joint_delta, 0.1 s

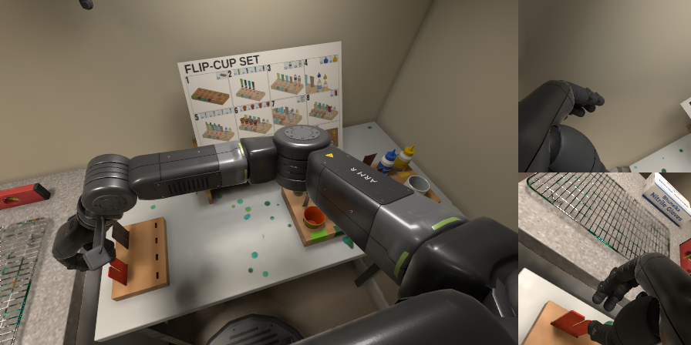R joints 72 -4 -86 88 70 -57 3, 326 230 134, -1 0 -100, 3 100 0, 18, tips 15 30 125, 24 63 126, 6 63 125, -10 40 67, -21 40 60. L joints 106 12 -55 61 56 -105 38, 582 94 513, 0 0 -100, -100 0 0, 96, tips 15 12 123, 21 -106 124, 4 -106 125, -13 -107 122, -28 -104 102. Torso joints 350. Base. Head -17 50. Camera 71 -21 617, 61 -19 -77, -29 -96 0

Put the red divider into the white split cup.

R498499494498496505500499t500501499i501500501m500500500r499500500l500500500 B500500500 E500500
